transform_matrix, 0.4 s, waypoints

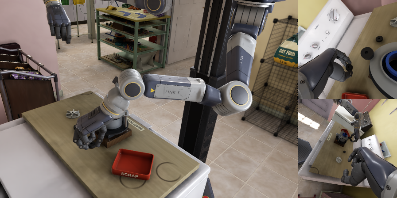R 480 -327 273, 0 0 -100, 22 98 0, 16, tips 17 25 107, 17 68 108, 6 43 74, -10 40 66, -22 39 60. L 618 54 79, 0 1 -100, -83 55 0, 18, tips 14 -30 124, 24 -63 126, 6 -63 125, -10 -43 56, -22 -42 51. Base. Camera 913 550 567, -64 -59 -49, -71 70 7
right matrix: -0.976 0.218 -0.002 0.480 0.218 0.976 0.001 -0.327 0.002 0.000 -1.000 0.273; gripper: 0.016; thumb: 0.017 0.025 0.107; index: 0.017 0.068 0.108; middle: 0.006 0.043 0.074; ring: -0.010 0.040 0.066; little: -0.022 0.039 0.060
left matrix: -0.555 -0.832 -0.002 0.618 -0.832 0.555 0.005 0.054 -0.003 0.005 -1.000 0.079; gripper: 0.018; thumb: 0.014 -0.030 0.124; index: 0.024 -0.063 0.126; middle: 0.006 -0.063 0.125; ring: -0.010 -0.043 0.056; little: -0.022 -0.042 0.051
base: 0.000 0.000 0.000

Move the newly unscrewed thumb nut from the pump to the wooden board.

right matrix: -0.976 0.218 -0.002 0.480 0.218 0.976 0.000 -0.327 0.002 -0.001 -1.000 0.273; index: 0.017 0.068 0.107; middle: 0.006 0.043 0.075; ring: -0.010 0.040 0.065; little: -0.021 0.039 0.060
left matrix: -0.653 -0.757 -0.001 0.621 -0.757 0.653 0.001 0.056 0.000 0.001 -1.000 0.037; gripper: 0.003; thumb: 0.015 -0.040 0.121; index: 0.023 -0.056 0.124; middle: 0.006 -0.060 0.124; ring: -0.010 -0.043 0.057
